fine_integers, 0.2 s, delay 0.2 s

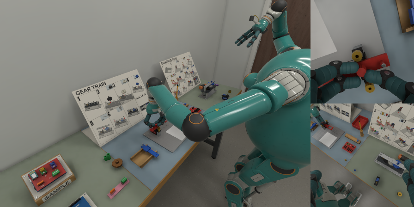R 287 -199 406, 45 44 -78, 61 -79 -9, 126, tips 0 -75 146, 12 74 147, -12 74 147. L 471 401 60, -1 0 -100, 38 92 -1, 5, tips 0 12 130, 12 -13 131, -12 -9 131. Base. Camera 31 897 589, 57 -64 -51, -76 -65 -2
28702,-19895,40550,-25804,-8316,-8591,12610,0,-7490,14558,1152,7363,14674,-1151,7363,14674,47059,40110,5996,-6137,-30712,83,532,0,1154,12997,1152,-1296,13087,-1152,-880,13060,0,0,0

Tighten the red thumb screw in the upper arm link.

28718,-19866,40565,-25805,-8316,-8588,12610,0,-7487,14559,1152,7360,14675,-1151,7360,14675,46866,39889,5936,-13776,-28156,106,0,0,507,12551,1151,-645,12775,-1151,-316,12754,-1,1,0
